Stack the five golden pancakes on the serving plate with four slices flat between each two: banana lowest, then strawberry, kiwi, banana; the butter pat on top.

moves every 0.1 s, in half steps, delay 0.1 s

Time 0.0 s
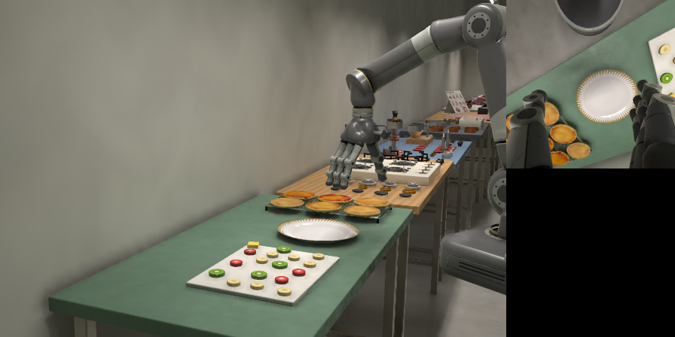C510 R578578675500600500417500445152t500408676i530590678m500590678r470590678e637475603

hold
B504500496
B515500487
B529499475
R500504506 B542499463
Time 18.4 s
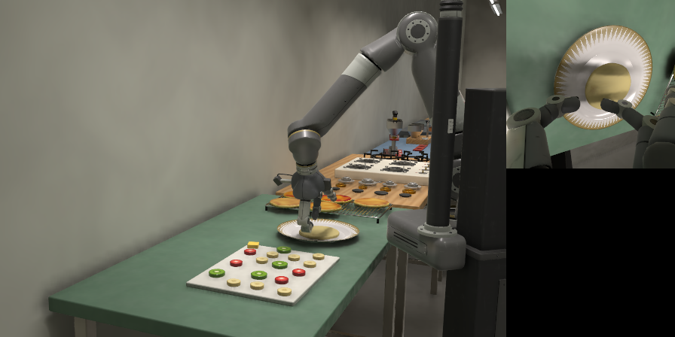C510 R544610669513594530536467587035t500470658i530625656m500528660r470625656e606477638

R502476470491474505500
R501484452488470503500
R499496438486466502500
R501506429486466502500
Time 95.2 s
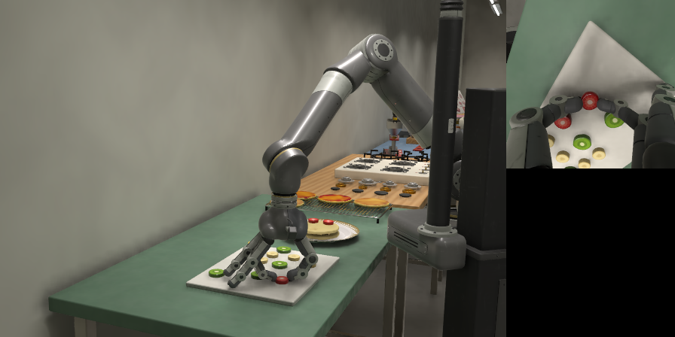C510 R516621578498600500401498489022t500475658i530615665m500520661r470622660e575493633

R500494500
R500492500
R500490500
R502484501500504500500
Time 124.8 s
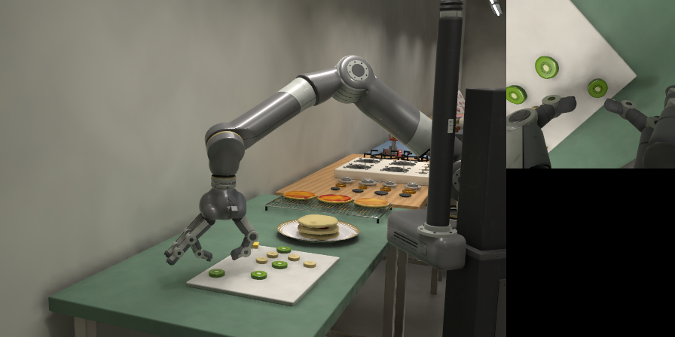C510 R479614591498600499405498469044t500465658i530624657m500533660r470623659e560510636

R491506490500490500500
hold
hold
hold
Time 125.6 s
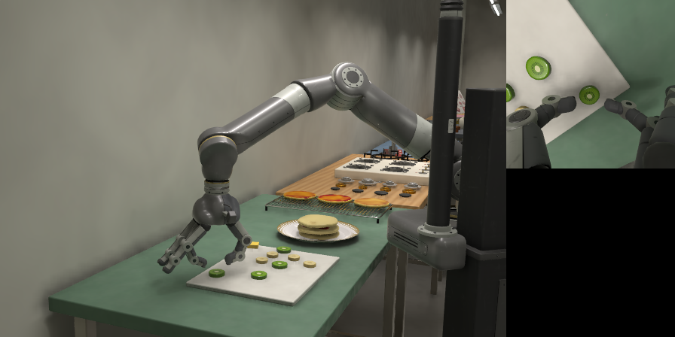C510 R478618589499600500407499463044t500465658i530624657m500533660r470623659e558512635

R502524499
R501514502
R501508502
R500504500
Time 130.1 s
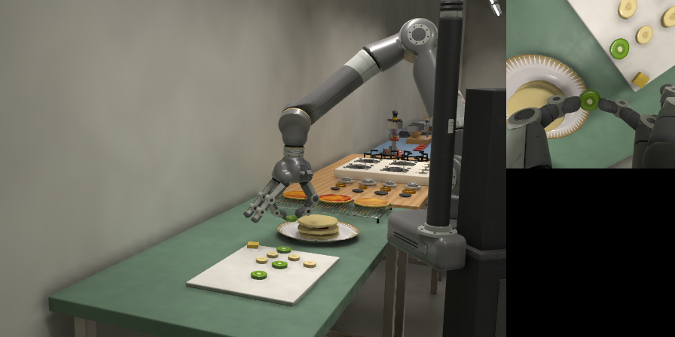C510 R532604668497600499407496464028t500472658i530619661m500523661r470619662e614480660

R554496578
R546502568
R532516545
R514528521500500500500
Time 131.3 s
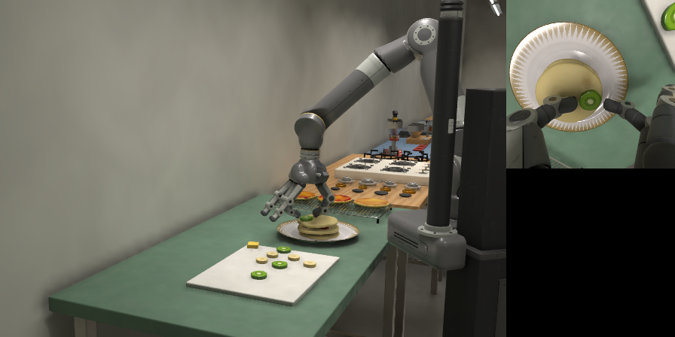C510 R540610681497600499407496464044t500466658i530622659m500532660r470624657e619481664

R502498499i500503497
R501488498
R498478492500502500500
R485476471500504500500i500503497
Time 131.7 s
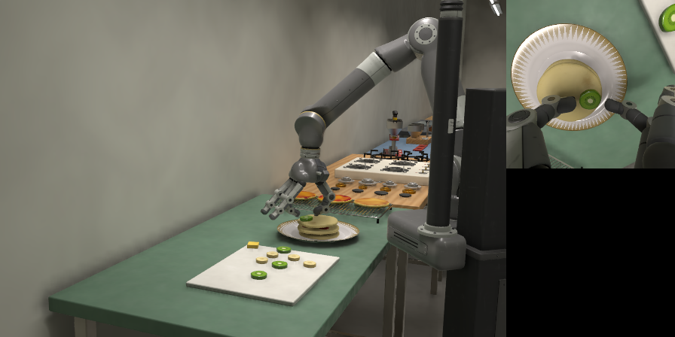C510 R540607680497600499406496465045t500465658i530622659m500533660r470624657e620480662

R474480445499504498500
R466496424499504498500
R461512413500506500500
R460522410500504500500
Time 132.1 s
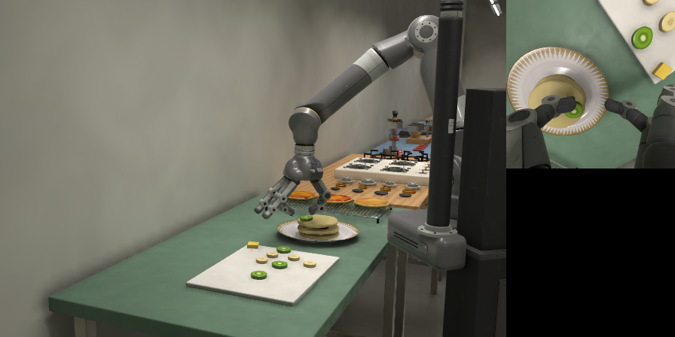C510 R532607662497600499405497469045t500465658i530622659m500533660r470624657e615479658

R460524410500504500500
R461522413500504500500
R462522419500504500500
R468522430
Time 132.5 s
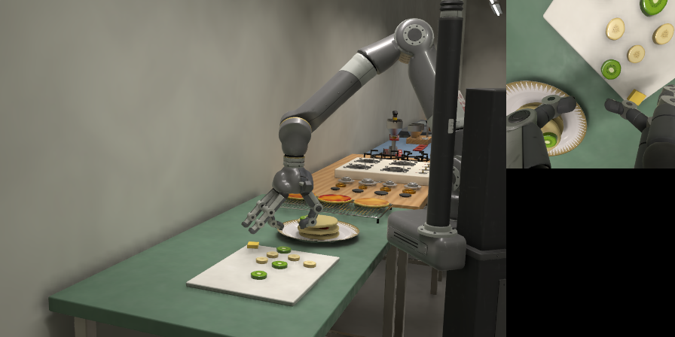C510 R525611645498600500404498472045t500465658i530622659m500533660r470624657e604482657

R475522443500502500500
R484516459
R488512474
R495506489
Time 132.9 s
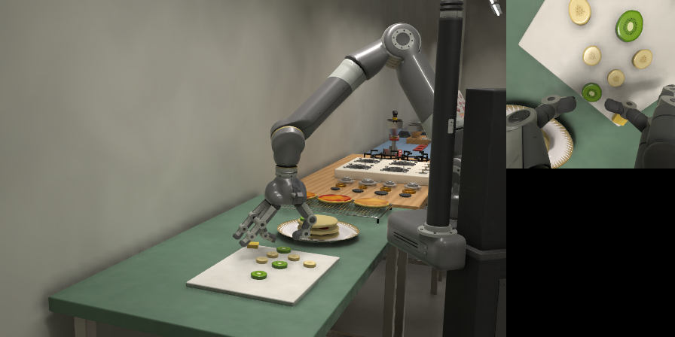C510 R520616635499600500404499473045t500465658i530622659m500533660r470624657e596485656

R499502498498502501500
hold
hold
R500514500
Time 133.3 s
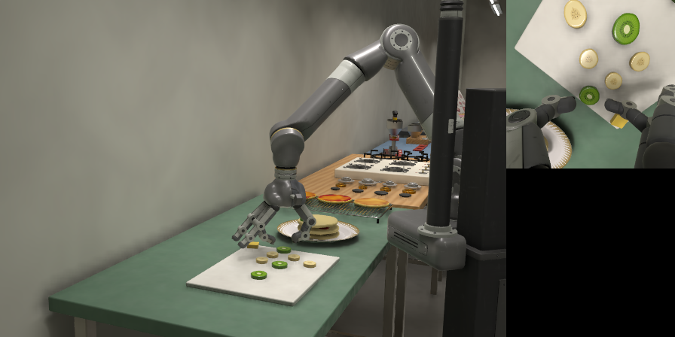C510 R520616635499600499404498474045t500465658i530622659m500533660r470624657e596485656

R501526502
R501524502
R502514499
R502508499
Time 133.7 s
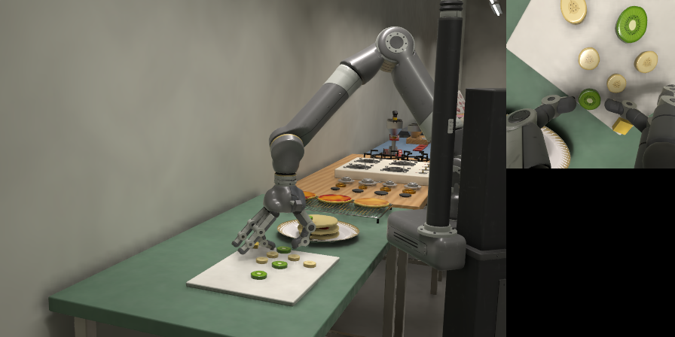C510 R521620635499600499404498474045t500465658i530622659m500533660r470624657e594487657

R500504500
hold
Rt500502500i500502498m500496500
Rt500510500m500488500
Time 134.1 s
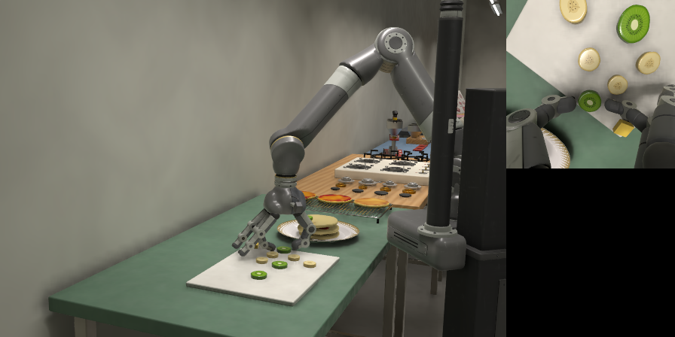C510 R521621635498600499404498473045t500465658i530622659m500533660r470624657e593487658

Rt500507500
Rt500505500i500503497m500495500
Rt500503500m500497500
hold
Rt500504500
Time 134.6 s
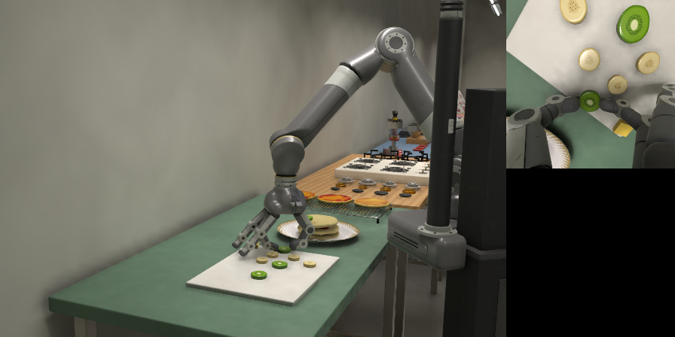C510 R521621635498600499404498474029t500472659i530621661m500524661r470624657e593487658

Rt500505499
Rt500501499i500503497m500497498r500499501
Ri500502498r500497503
Ri500501499r500496504
Rm500497499r500496504
Rr500498501
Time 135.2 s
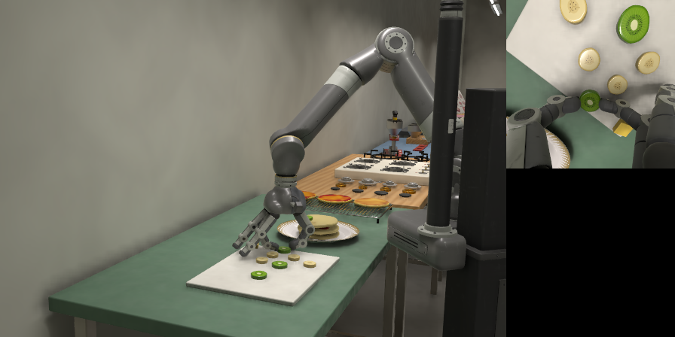C510 R521621635498600499404498473028t500472658i530619662m500523660r470622660e593487658

Ri500502498
Rr500500499
Rr500499501
hold
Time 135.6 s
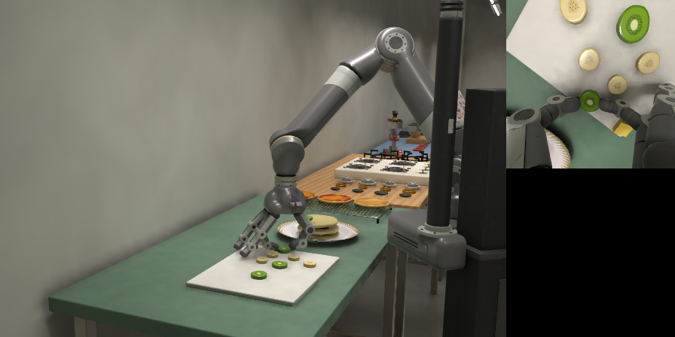C510 R521621635499600499404498473028t500472658i530617664m500523660r470619661e593487658

R500498500
R500496500
R500494500i500505496
R500492500r500501499
R500490500
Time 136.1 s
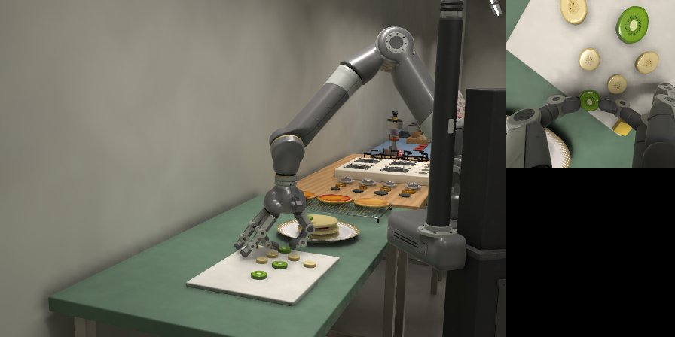C510 R521620635499600499404498474028t500472658i530618663m500523660r470618662e594487657

R501482502
R504474507500498500500
R515464529
R524458554500496500500
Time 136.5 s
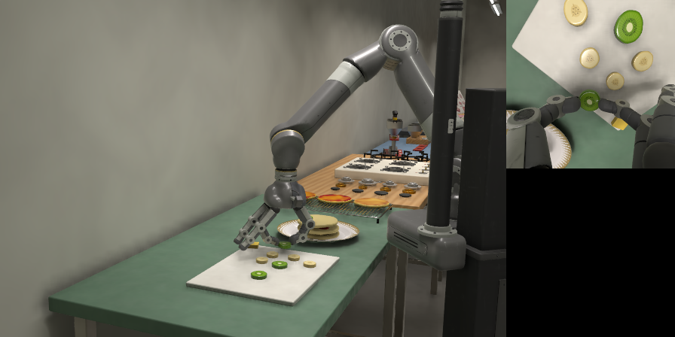C510 R521615637498600499404498473028t500472658i530621660m500523660r470619661e599484656

R534464576501496502500e557480509
R541476586500496500500
R543480592500496500500
R542480594500496500500
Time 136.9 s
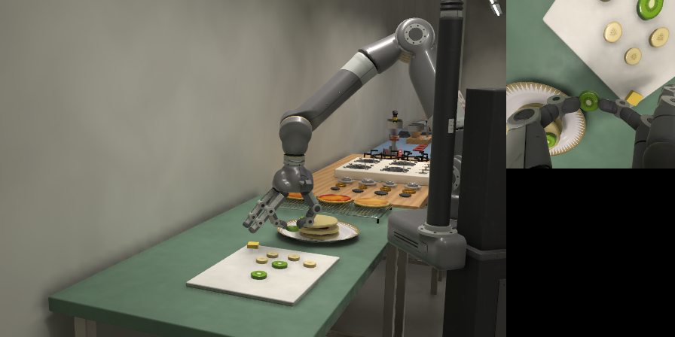C510 R530608657497600499405497469028t500472658i530621660m500523660r470619661e611480658

R543482594500496500500
R543482594
R543482592500498500500
R540484590500496500500
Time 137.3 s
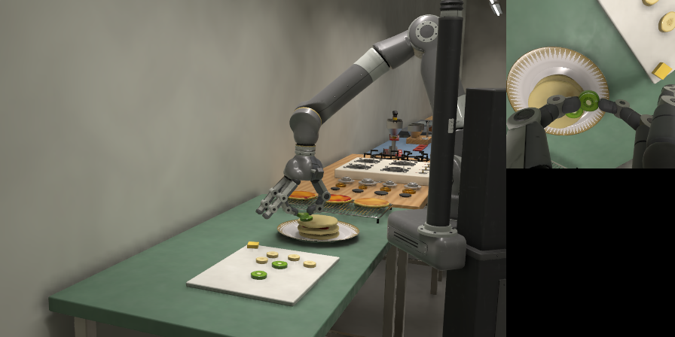C510 R538604675497600498406496467028t500472658i530621660m500523660r470619661e621478659

R536494583
R530508568501498498500
R519524536
R506536513
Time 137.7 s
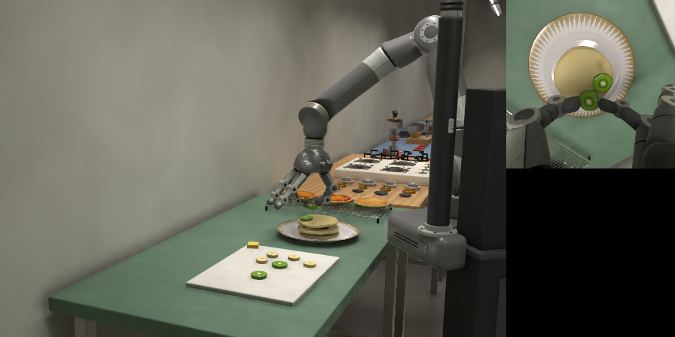C510 R545605692497600498406497465028t500472658i530621660m500523660r470619661e623480664

R500532500
R499520498
Rt500499500i500501499m500501500r500502499
R500500500t500496500i500502498m500507500r500504497
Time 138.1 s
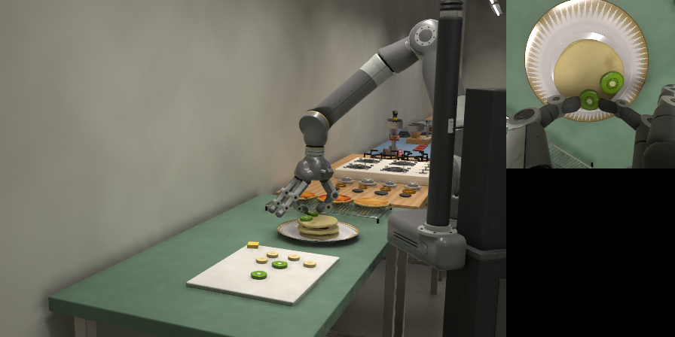C510 R545610692497600499406497465028t500472658i530621660m500523660r470619661e622481667

Rt500493500i500503497m500510500r500504496
Ri500505496
Rr500503497
Ri500503497
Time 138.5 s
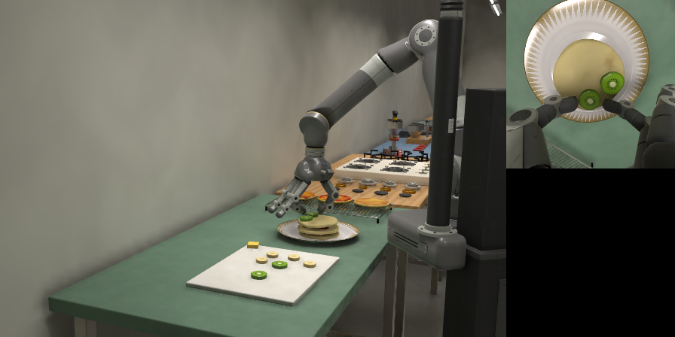C510 R545610692497600499406497465044t500465658i530624658m500532660r470620661e622481667

R500498500r500505496
R499488498r500505496
R497476490r500503497
R486470465
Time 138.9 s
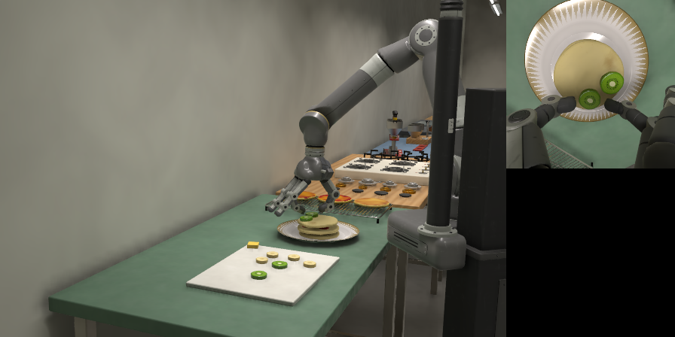C510 R545607691497600499406497465045t500464658i530624657m500533660r470624658e622480665

R474472439
R466488416r500503497
R460502405
R457508402
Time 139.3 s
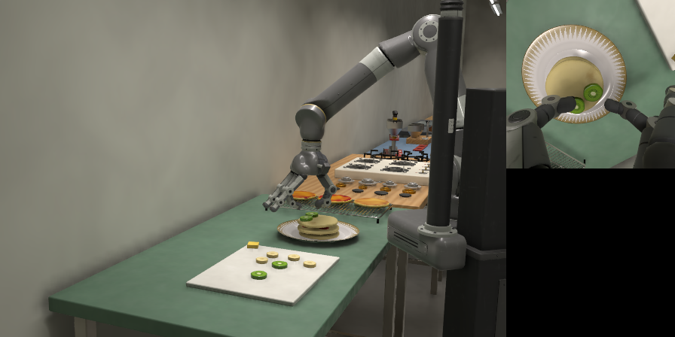C510 R538604674497600499406497465045t500464658i530625657m500533660r470622659e619478658

R459510401
R459510401
R459510401
R460508403500498500500
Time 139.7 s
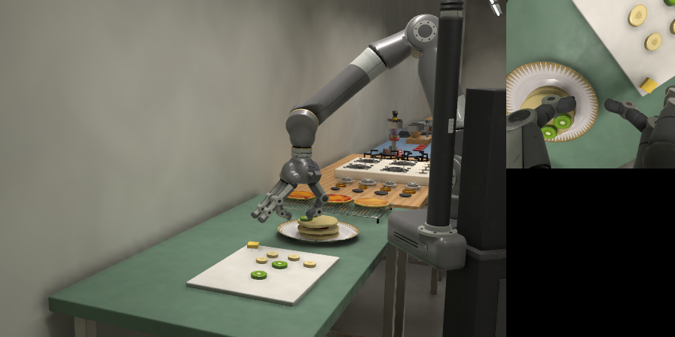C510 R530606655498600499406498465045t500464658i530625657m500533660r470622659e611479656

R460508403
R457510402
R457510402e447520496
R459508401
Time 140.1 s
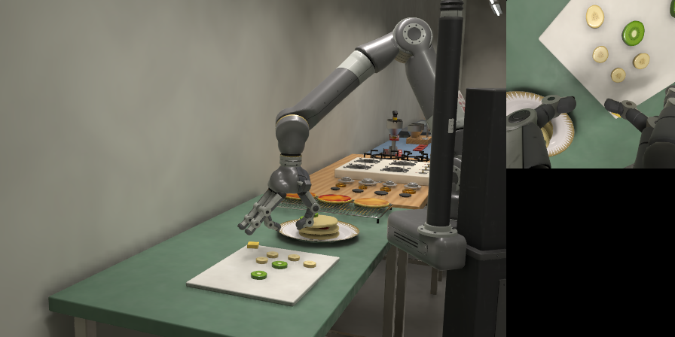C510 R520608630498600500407498464045t500464658i530625657m500533660r470622659e599483654

R460508403
R459508401
R460510403
R460512405
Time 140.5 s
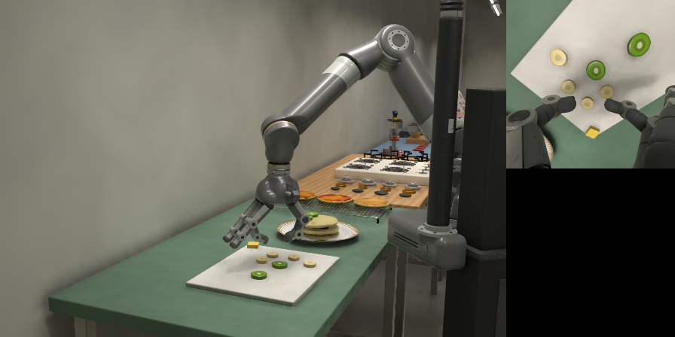C510 R513610610498600500407498464045t500464658i530625657m500533660r470622659e586488648

R462512409500500500500
R467514420
R473516435
R483516455
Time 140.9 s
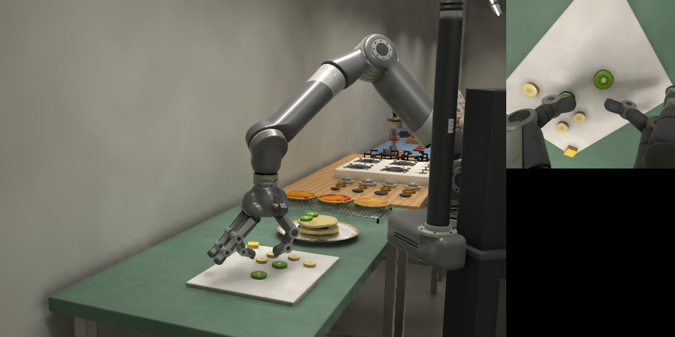C510 R504614589499600500407499464045t500464658i530625657m500533660r470622659e574495640

R490512472
R494506487
hold
hold
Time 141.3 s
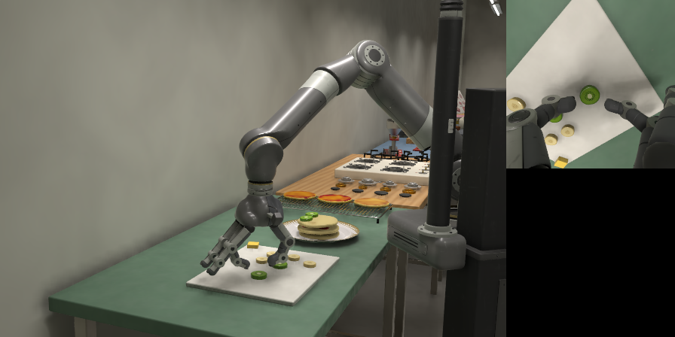C510 R503616586499600500407499464045t500464658i530625657m500533660r470622659e571497638

hold
R502514499
R504526499
R502524501
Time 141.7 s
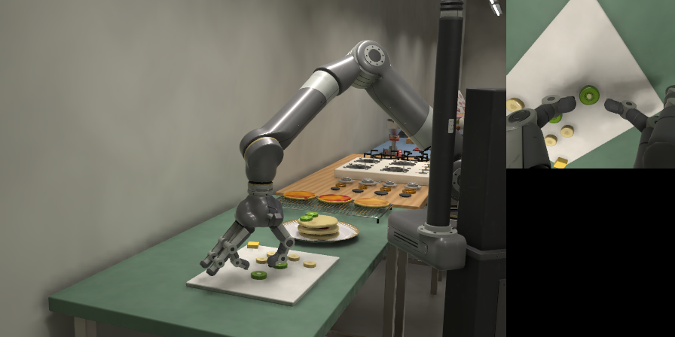C510 R503619585499600500407498464045t500464658i530625657m500533660r470622659e570498638

R501516502
hold
R500504500
Rt500503500m500496500r500503498
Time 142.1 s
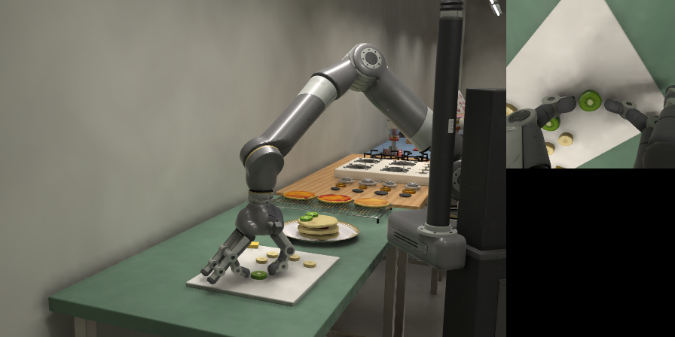C510 R503621586498600500407498464045t500464658i530625657m500533660r470622659e569499638

Rt500510500m500489500
Rt500510500m500489500
Rt500505500m500495500
Rt500503500m500496500
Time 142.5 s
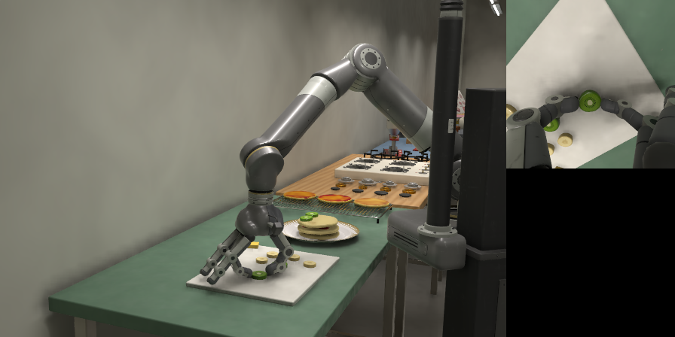C510 R503621586498600500407498464030t500472658i530625657m500524661r470624657e569499638

hold
Rt500503499
Rt500500499m500498499
Rt500501499i500498502m500497499r500498502
Ri500496504m500497498r500496504
Ri500495504r500495504
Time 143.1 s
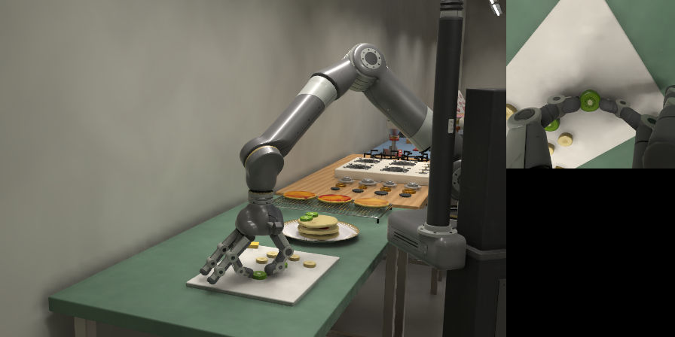C510 R503621586498600500407498464028t500472658i530623658m500524661r470623658e569499638

Ri500497502
Ri500499501
Ri500499501r500499501
R502498499
Ri500499500
R500496500i500499500
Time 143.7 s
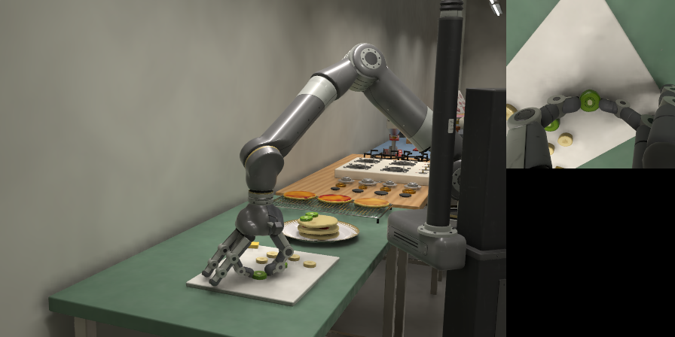C510 R503621586498600500407498464028t500472658i530618662m500523660r470619662e570499638

R500494500
R500492500i500501500r500501499
R501490502t500501499
R501482504
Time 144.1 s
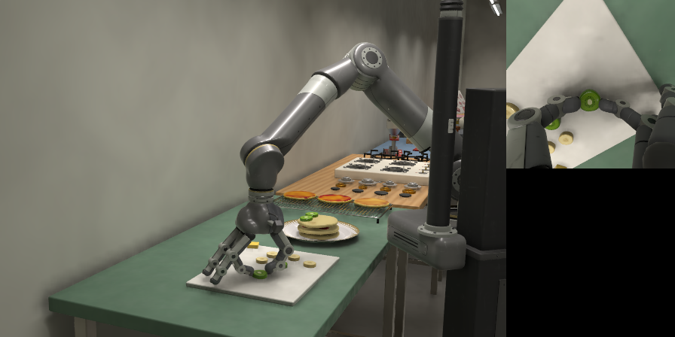C510 R503619586498600500407498464028t500472658i530620661m500523660r470619662e570498638

R505474509i500501499
R517466530i500502498
R532464553
R542472575
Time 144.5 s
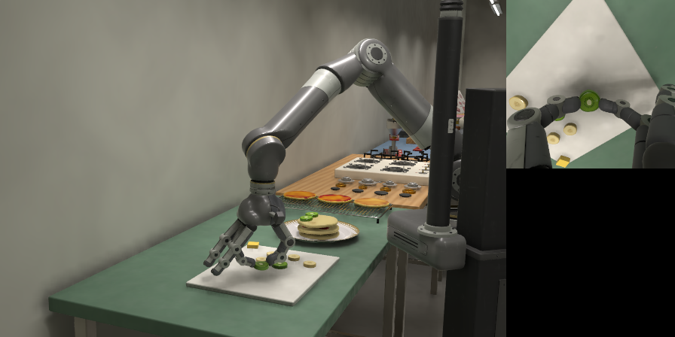C510 R507612592498600500407498464028t500472658i530619662m500523660r470619661e578492641

R548484586e564466542
R551488591
R552490593500500500500
R551490591
